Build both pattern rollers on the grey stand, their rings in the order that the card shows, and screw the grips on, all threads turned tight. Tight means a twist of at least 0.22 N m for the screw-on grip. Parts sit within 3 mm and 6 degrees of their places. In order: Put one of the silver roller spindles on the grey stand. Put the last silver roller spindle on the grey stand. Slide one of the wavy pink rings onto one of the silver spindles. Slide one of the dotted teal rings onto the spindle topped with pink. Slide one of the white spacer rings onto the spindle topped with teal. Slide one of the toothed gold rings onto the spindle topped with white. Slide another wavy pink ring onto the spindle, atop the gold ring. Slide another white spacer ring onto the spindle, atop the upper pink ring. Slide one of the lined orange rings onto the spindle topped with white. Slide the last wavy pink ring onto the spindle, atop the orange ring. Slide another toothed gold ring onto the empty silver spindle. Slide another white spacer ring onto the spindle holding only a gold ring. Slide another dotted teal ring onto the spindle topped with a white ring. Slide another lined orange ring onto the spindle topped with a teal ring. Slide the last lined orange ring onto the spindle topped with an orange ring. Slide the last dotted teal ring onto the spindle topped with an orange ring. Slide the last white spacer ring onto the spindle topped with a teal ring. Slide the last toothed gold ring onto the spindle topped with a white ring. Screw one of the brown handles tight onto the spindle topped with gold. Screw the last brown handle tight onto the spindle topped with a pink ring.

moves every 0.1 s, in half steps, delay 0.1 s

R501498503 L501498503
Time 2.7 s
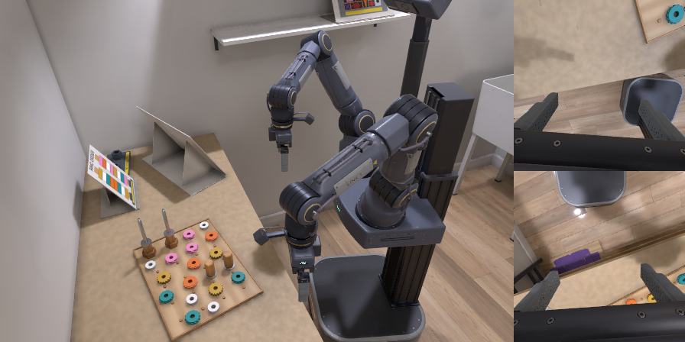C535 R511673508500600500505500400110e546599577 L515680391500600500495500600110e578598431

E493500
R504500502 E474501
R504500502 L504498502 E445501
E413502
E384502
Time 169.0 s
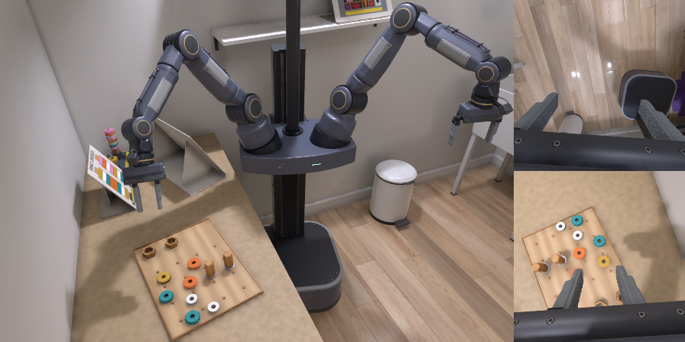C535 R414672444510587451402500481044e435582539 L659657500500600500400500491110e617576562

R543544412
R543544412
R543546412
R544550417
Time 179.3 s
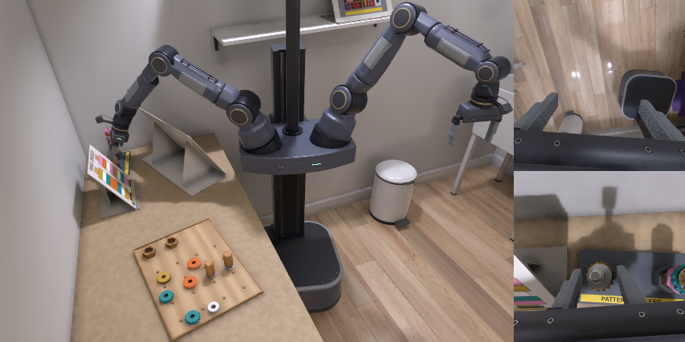C535 R325709586454587481462500593046e408605581 L659657500500600500400500491110e617576562

R503418499
R504400493
R507398479500498500508
R512402461500492500500
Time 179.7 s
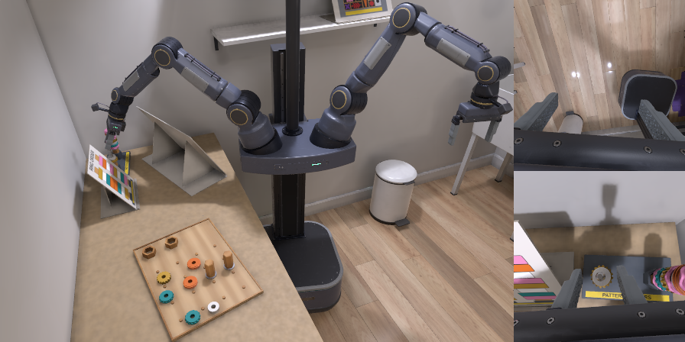C535 R325693585454587481462500593046e413596578 L659657500500600500400500491110e617576562

R516410445500486500500
R521420427500482500500
R525434416498480499500
R525440407500478500500
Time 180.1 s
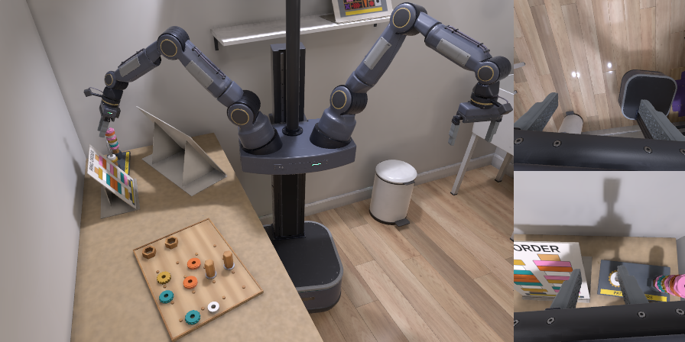C535 R328674574455587478455500589054e422587571 L659657500500600500400500491110e617576562

R526446405500478500500
R529448404500478500500
R529450402498478499500
R532454402498478499500
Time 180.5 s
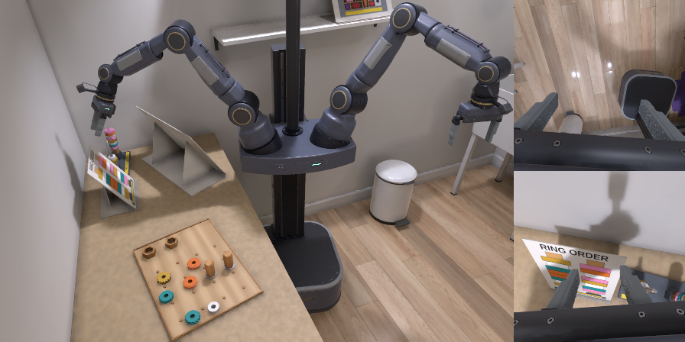C535 R334663555459587471441500581054e429581566 L659657500500600500400500491110e617576562

R537460402500476500500
R542468400500476500500
R546476402498478499500
R549486399498476499500
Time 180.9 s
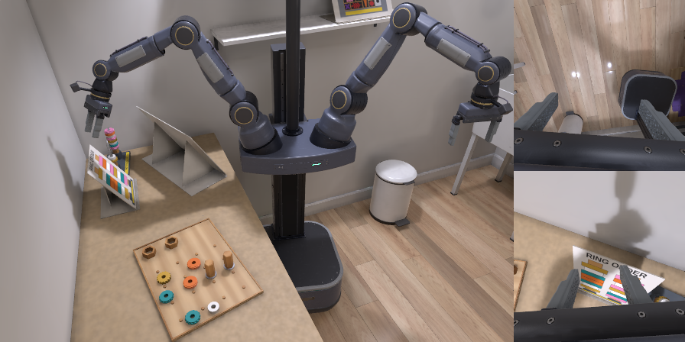C535 R341654533465587465429500570054e435577563 L659657500500600500400500491110e617576562

R552494403500476500500
R555502405500476500500
R561508408500478500500
R561518410500478500500e500500500
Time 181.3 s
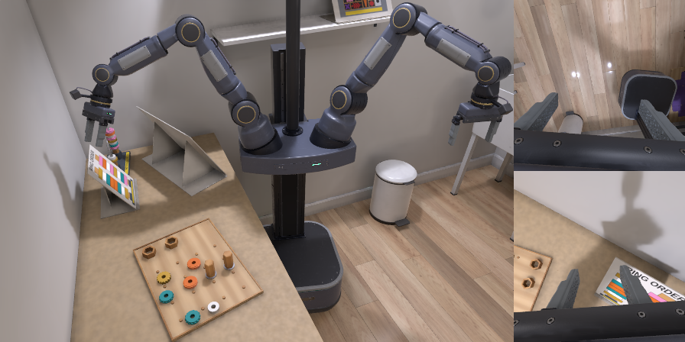C535 R352653512472587459418500557054e438575561 L659657500500600500400500491110e617576562

R565524412498478499500
R564530419498480499500
R569532414500478500500
R569534417500478500500
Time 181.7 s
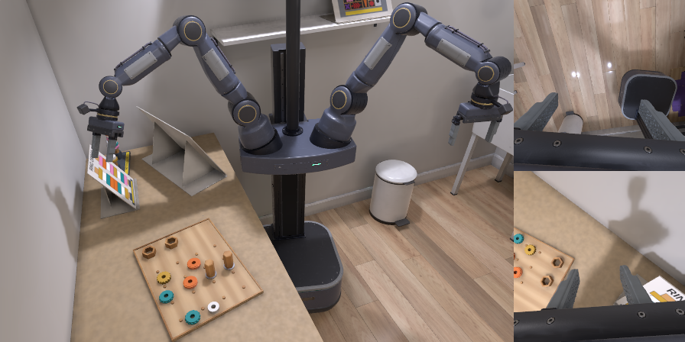C535 R365658494478587455410500543054e438576560 L659657500500600500400500491110e617576562

R569532421500478500500
R568534423498480499500
R568534423498480499500
R574536421500478500500
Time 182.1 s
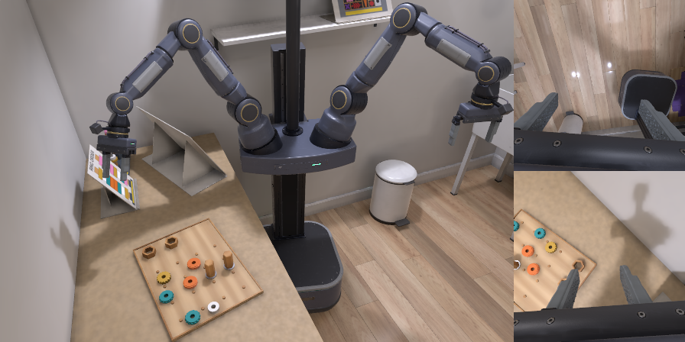C535 R380665476485587452404500529054e434578556 L659657500500600500400500491110e617576562

R572534425500478500500
R571536427498480499500e477524463
R571536427498480499500e477528458
R575538427500478500500e481530451
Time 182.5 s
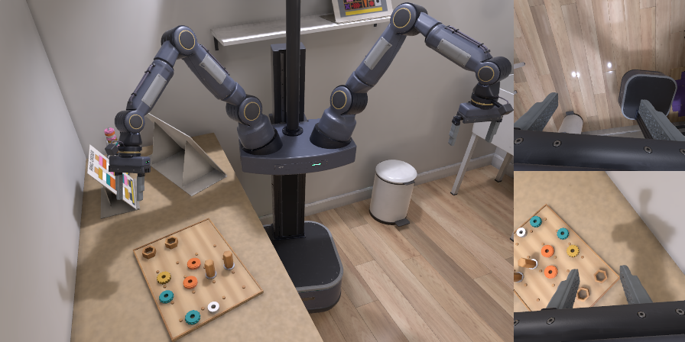C535 R395673460493587451401500514054e430582548 L659657500500600500400500491110e617576562

R575538427500478500500
R576538430499478502500
R574538429497480501500
R572542429498480499500
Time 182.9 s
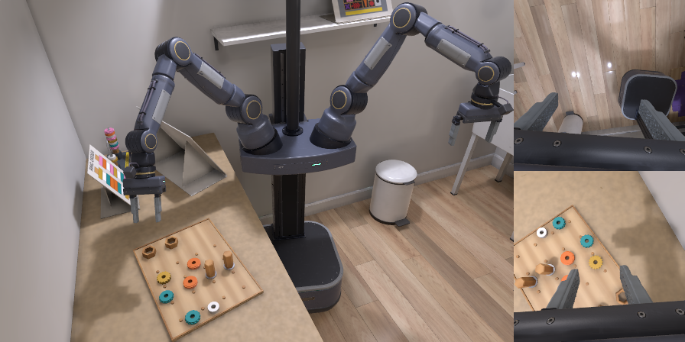C535 R411682444501587450400500498054e427589537 L659657500500600500400500491110e617576562

R567546429500480500500
R565552430500482500500
R558554429498488499500
R549560429498494499500e509562428
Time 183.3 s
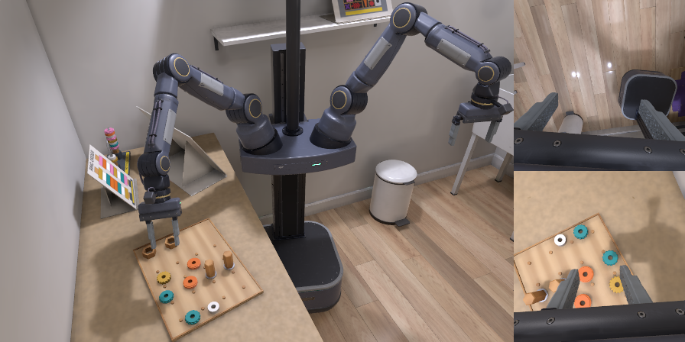C535 R425692428508587451401500483054e427598522 L659657500500600500400500491110e617576562

R546566427500496500500
R540570429
R536570428499498502500
R531568433497498501500
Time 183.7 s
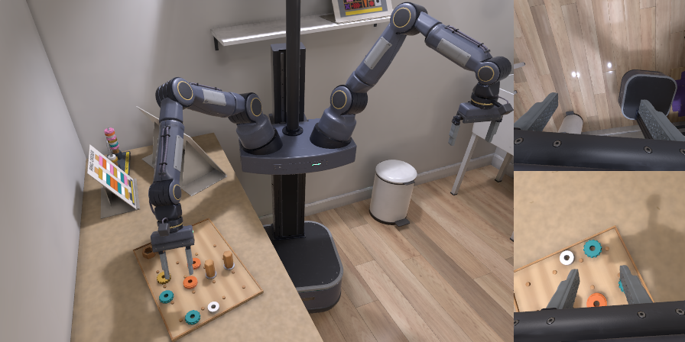C535 R435706412511587452402501480054e431612507 L659657500500600500400500491110e617576562

R529560441
R520542458
R511526474500498500500
R504510488
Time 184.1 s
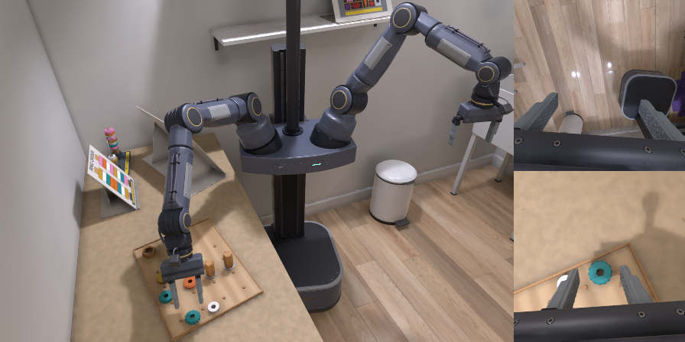C535 R441718400511587451402500479054e437627496 L659657500500600500400500491110e617576562

hold
hold
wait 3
R498498504
hold
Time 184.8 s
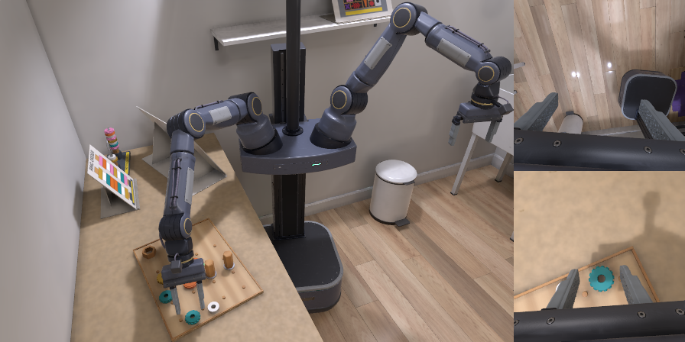C535 R442720398511587452403500478054e438629494 L659657500500600500400500491110e617576562

R500498504
hold
hold
R499506502
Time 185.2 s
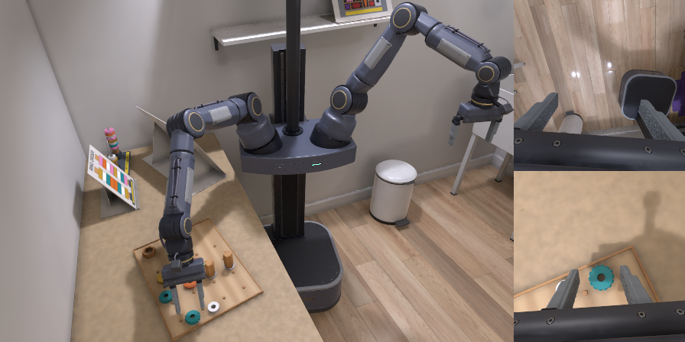C535 R442720399511587452403500478054e437629495 L659657500500600500400500491110e617576562

R499518502
R499532502
R499540502
R499534502
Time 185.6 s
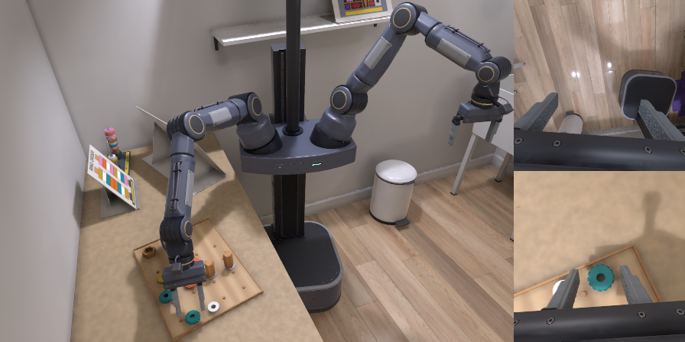C535 R442724399511587452403500478054e437632494 L659657500500600500400500491110e617576562

R501522503499500502460
R499508502499500502460
R501504503500500500460
hold
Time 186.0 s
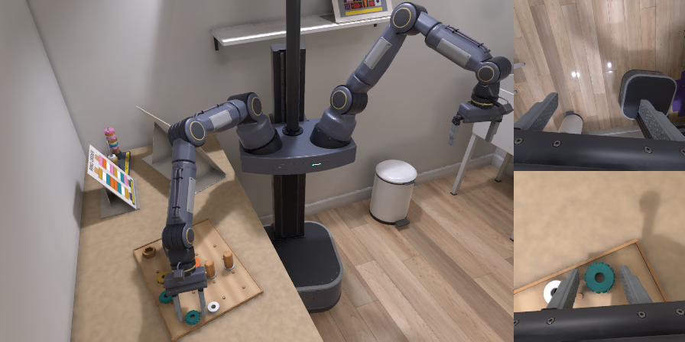C535 R442729399511587452403500478054e438635493 L659657500500600500400500491110e617576562

R501500503498500499490
R501500503500500500490
R501500503500500500490
hold
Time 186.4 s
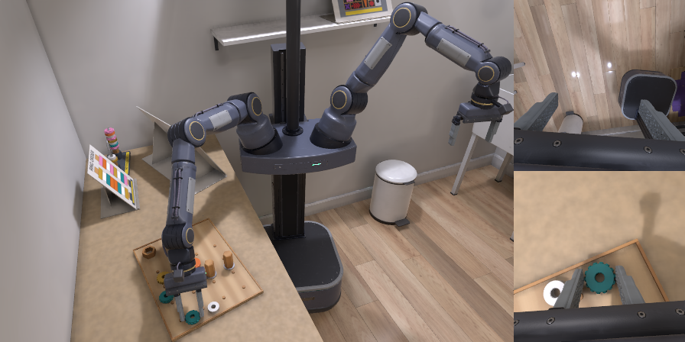C535 R442729399511587451402500478043e438635493 L659657500500600500400500491110e617576562

hold
hold
R499486502e497498501
R498474504e494486508
R486460513500506500500
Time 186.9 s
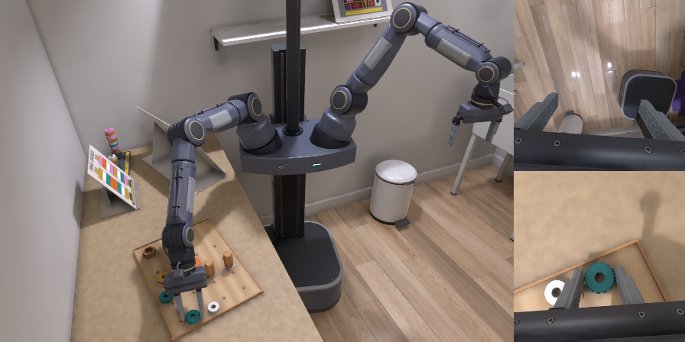C535 R442728399511587451402500478043e437635493 L659658500500600500400500491110e617576562

R473456529500510500500
R454454548500514500500
R437460566500518500500e485428537
R426464579500520500500e485428542
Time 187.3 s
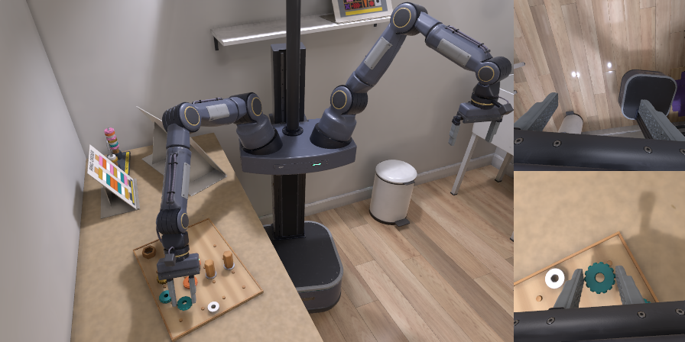C535 R435719406507587450401500486043e434625498 L659657500500600500400500491110e617576562

R426466579500518500500e485436544
R425468578501518498500e483446545
R425470578501520498500e481452549
R424468579502520501500e476456553
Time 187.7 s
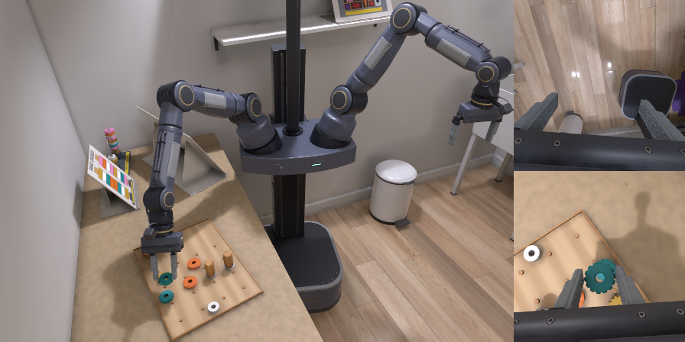C535 R419713422500586450400500500043e431611508 L659657500500600500400500491110e617576562

R425468580502518501500e477460556
R427468581500518500500
R428470584500520500500
R431468583500520500500
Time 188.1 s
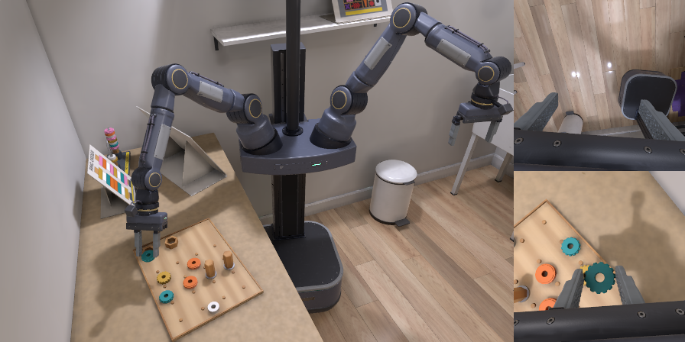C535 R403706439493587450401500514043e426602520 L659657500500600500400500491110e617576562

R433468582500518500500
R432468584500518500500
R434470585500518500500
R434468589500520500500
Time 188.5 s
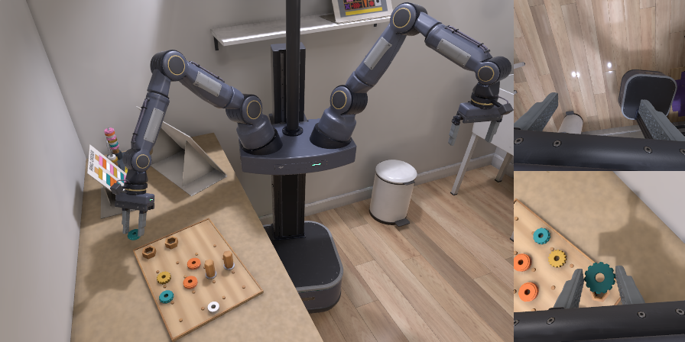C535 R389700456486586452404500527043e423595532 L659657500500600500400500491110e617576562

R438468591500520500500
R440468591500520500500e500476559
R441468589500518500500
R442468591501518498500
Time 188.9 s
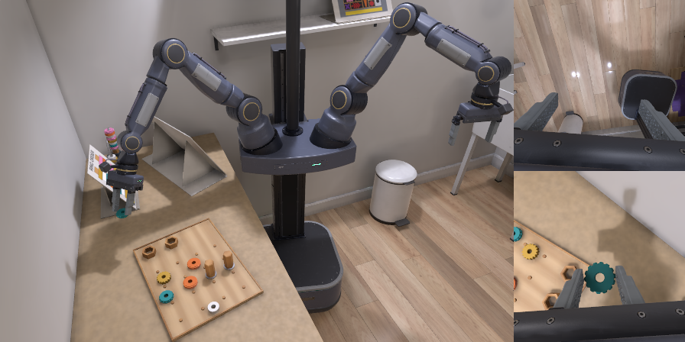C535 R376693475479586454409500541043e423589545 L659657500500600500400500491110e617576562

R441468593500520500500
R446470593500520500500
R445472595502518501500
R445474600502518501500
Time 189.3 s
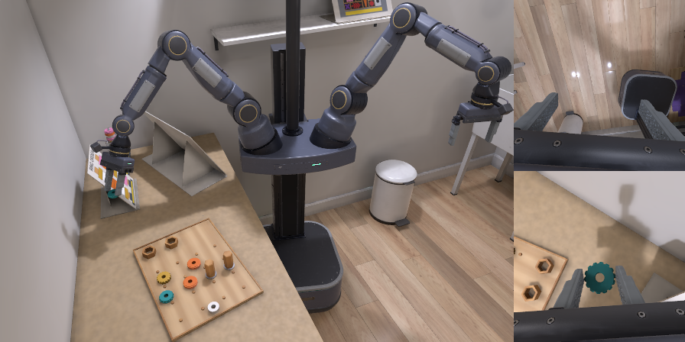C535 R364687494474587457415500553043e425585554 L659657500500600500400500491110e617576562

R447476599500520500500
R449478600500520500500e505492532
R451480601500520500500
R452486603500520500500
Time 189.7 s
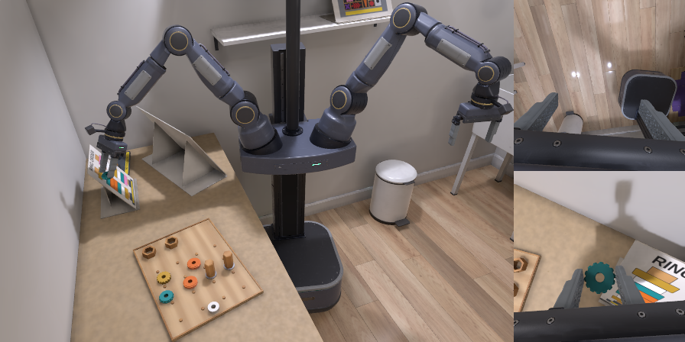C535 R353682515468587462424500565043e427582561 L659657500500600500400500491110e617576562

R454488603500520500500
R456490604500518500500
R458492604500518500500
R460496608500520500500
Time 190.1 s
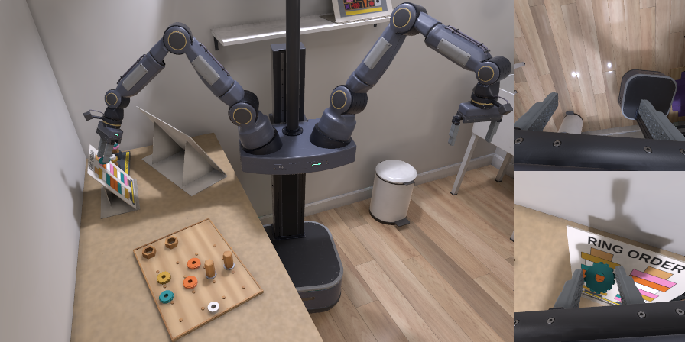C535 R343680536463587467433500574043e427582566 L659657500500600500400500491110e617576562

R460496608502520501500e488510527
R462498609502520501500
R462500609500520500500
R462500605499520502500
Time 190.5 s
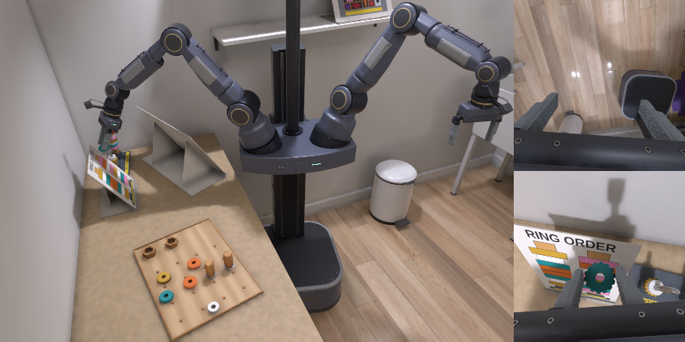C535 R335680558459587473445500583043e424584571 L659657500500600500400500491110e617576562

R461502606500520500500
R464506601500518500500
R470510590500518500500
R480514562501514503500
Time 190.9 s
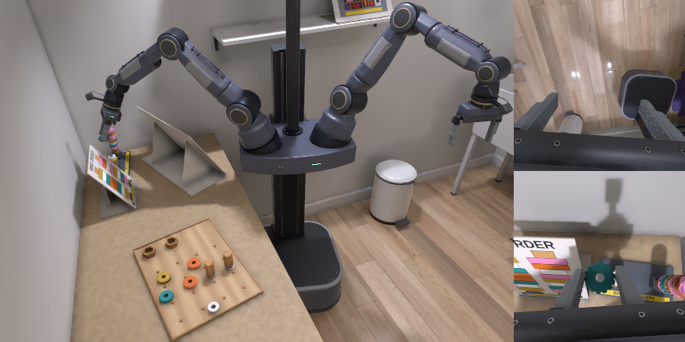C535 R327681580456587478457500590043e419589576 L659657500500600500400500491110e617576562

R488516535501510503500
hold
R500502504
hold
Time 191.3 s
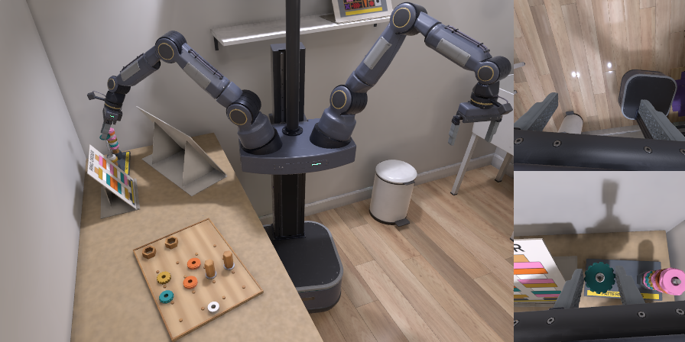C535 R325684586453586481462500593043e416593579 L659657500500600500400500491110e617576562

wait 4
R501498498
hold
hold
hold
R502508501
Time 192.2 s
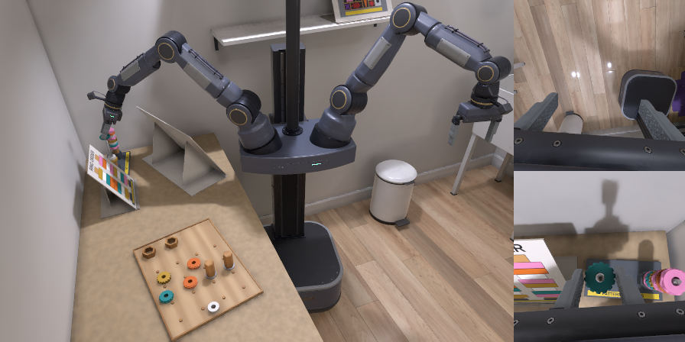C535 R325683586453586481462500593043e417592579 L659657500500600500400500491110e617576562

R502518501
R502530501
R502538501
R502550501
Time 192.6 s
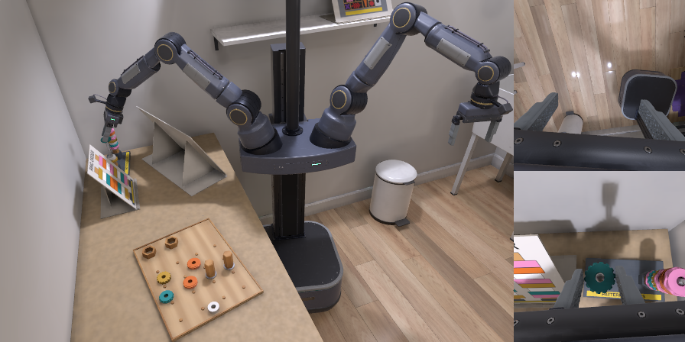C535 R325688586453586481462500593043e415594579 L659657500500600500400500491110e617576562

R502558501
R502566501
R502564501500500500500
R502548501
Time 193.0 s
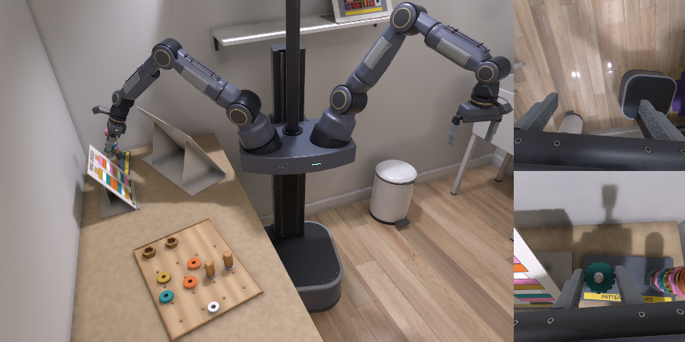C535 R325701586454587481462500593043e411600582 L659657500500600500400500491110e617576562

R500528500500500500513
R499512502
R502504501
hold
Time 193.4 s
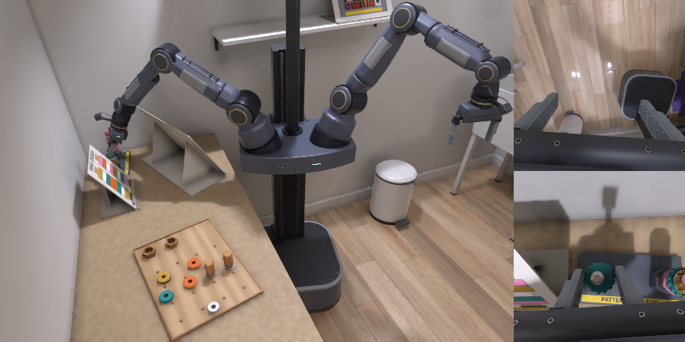C535 R325707586454587481462500592043e409604583 L659657500500600500400500491110e617576562

hold
hold
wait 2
R500486500
R500468500
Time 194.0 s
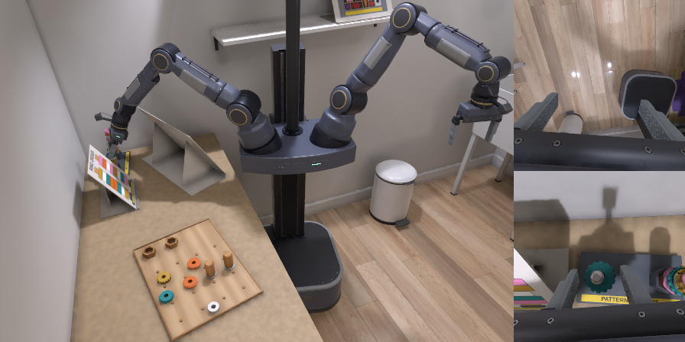C535 R325707586454587481462500593056e409604583 L659657500500600500400500491110e617576562

R500440500
R501416498
R504400488
R508398472500498500500
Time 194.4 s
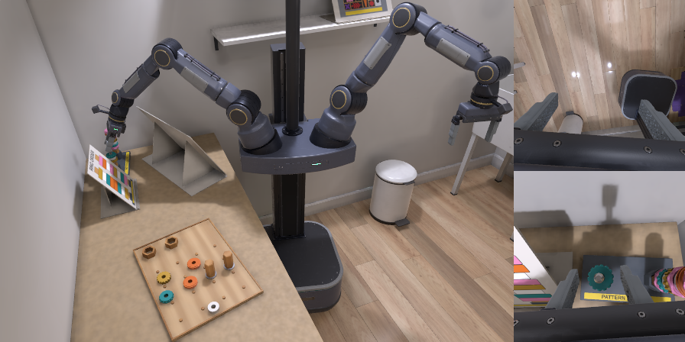C535 R325696586454587481462500593056e412598580 L659657500500600500400500491110e617576562

R511412445500492500500
R514432423500484500500
R515458422500484500500
R516476427498486499500
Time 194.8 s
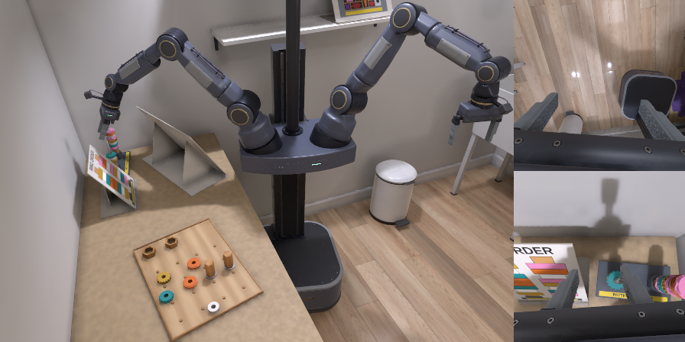C535 R327677575454586479457500590056e420588573 L659657500500600500400500491110e617576562

R516486423498486499500
R518490415500484500500
R522488403500482500500
R529488395500480500500e516488483
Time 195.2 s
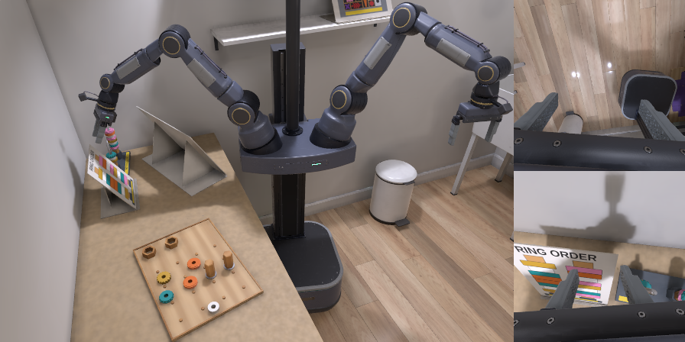C535 R330674559457587474447500585056e423585568 L659657500500600500400500491110e617576562

R532488393500480500500
R533488391500480500500
R536488394500480500500
R539490396498478499500
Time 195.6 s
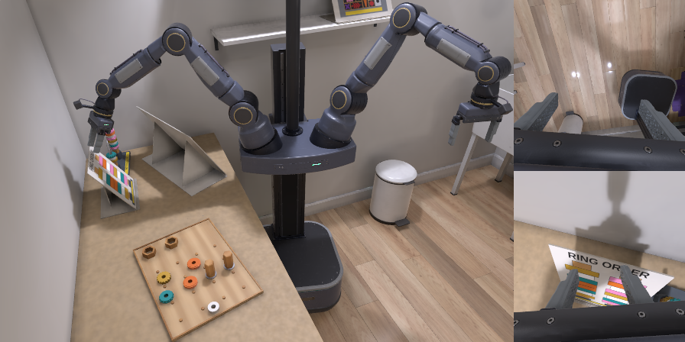C535 R336671536461587468436500577056e427582564 L659657500500600500400500491110e617576562

R545492399498480499500
R550492398500480500500
R555494402500480500500
R556494408500480500500
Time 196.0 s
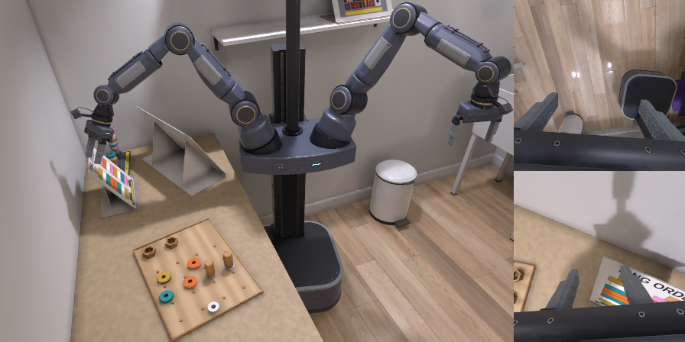C535 R346670514467587463425500566056e429581559 L659657500500600500400500491110e617576562

R552498424500484500500
R546498439500486500500e503498495
R551502443498486499500
R561508437498484499500
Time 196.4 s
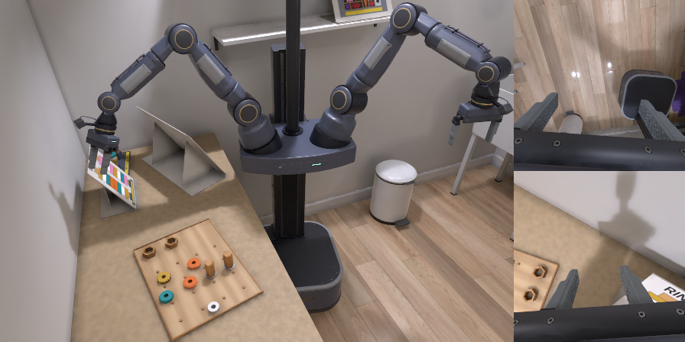C535 R356669497472587459417499556056e431580557 L659657500500600500400500491110e617576562

R575518427500480500500
R579526429500480500500
R584534432498478499500
R585538439498478499500
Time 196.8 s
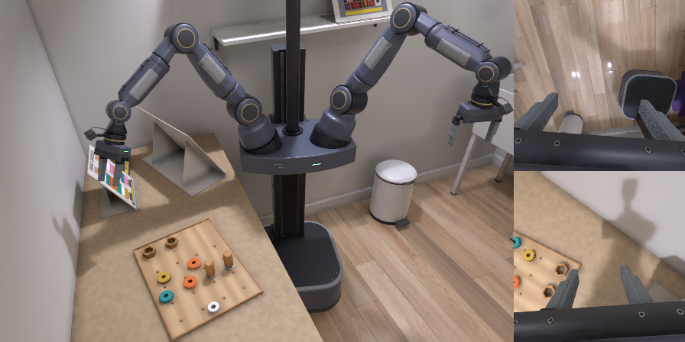C535 R371673482477587456411500545056e432580554 L659657500500600500400500491110e617576562

R587544442500478500500
R588548445500478500500
R588554450500480500500
R585554455500480500500
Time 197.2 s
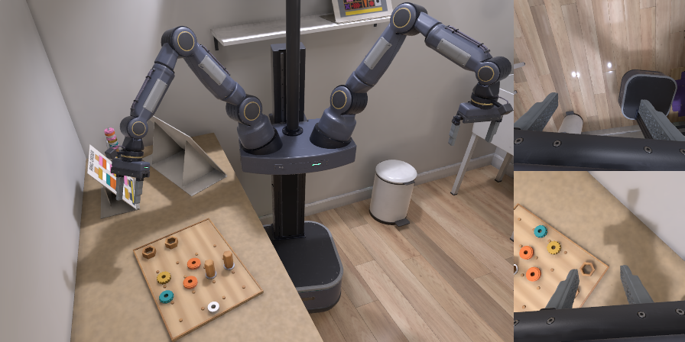C535 R389682469485587453405500530056e430582548 L659657500500600500400500491110e617576562

R587558456500480500500
R585560459498480499500
R589564461498480499500
R582562465500480500500
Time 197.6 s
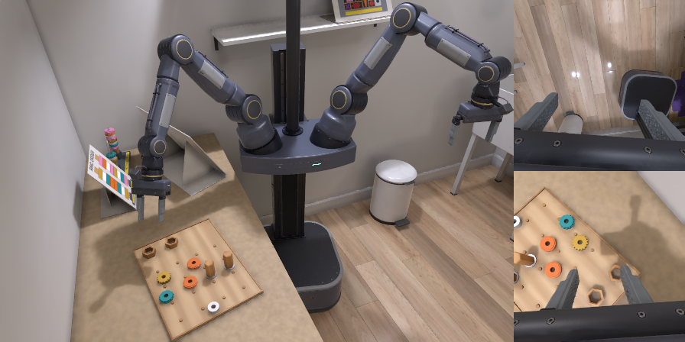C535 R407695459492587451401500516056e429586538 L659657500500600500400500491110e617576562

R584562466500480500500
R584564466500480500500
R576564468500480500500
R564560473500482500500
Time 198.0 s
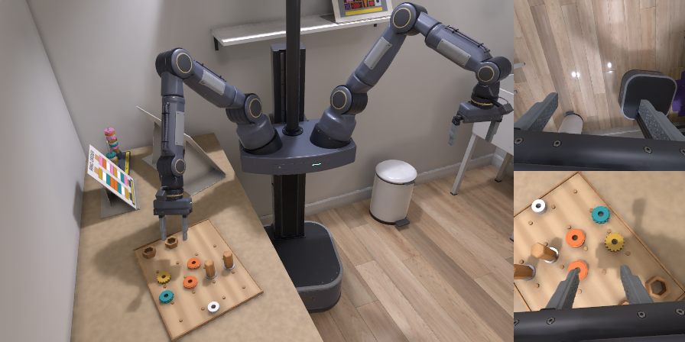C535 R425709451499587450400500502056e430593525 L659657500500600500400500491110e617576562

R543548482498488499500
R524532493498492499500
R510516498
R502504501
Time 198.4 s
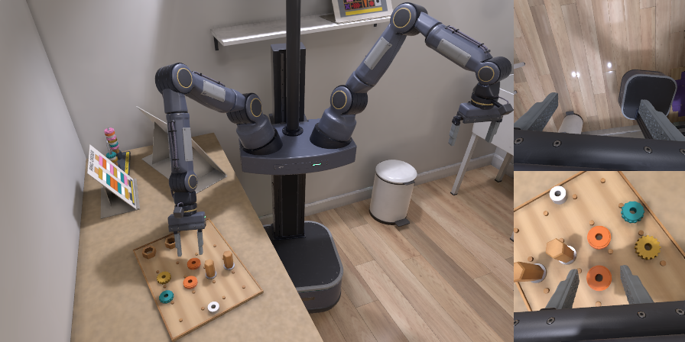C535 R435719447504587450400500492056e429601517 L659657500500600500400500491110e617576562

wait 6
R501498503
hold
hold
hold
R499508502
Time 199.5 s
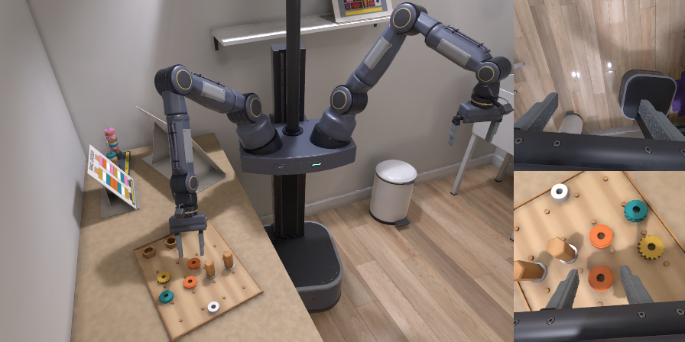C535 R435720447504587450400500491056e429602516 L659657500500600500400500491110e617576562

R498518504
R501532503
R501540503
R499534502
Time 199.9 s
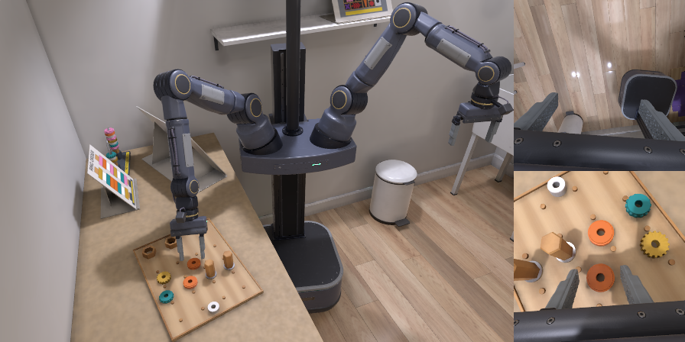C535 R435725447505587450400500491056e428605515 L659657500500600500400500491110e617576562

R499522502500500500460
R501510503500500500460
R499504502500500500460
hold
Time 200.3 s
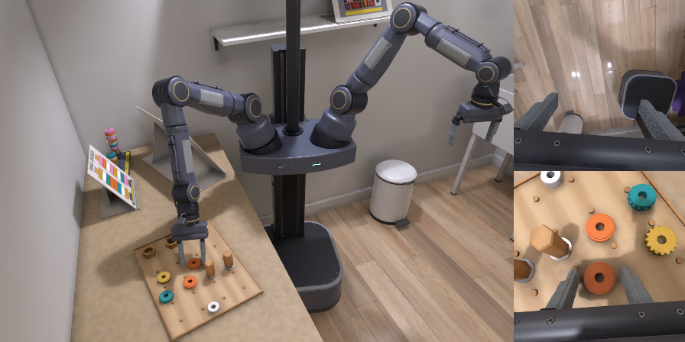C535 R435729447504587450400500491056e427609512 L659657500500600500400500491110e617576562

hold
R502498501500500500460
R502498501500500500490
R501498503500500500490
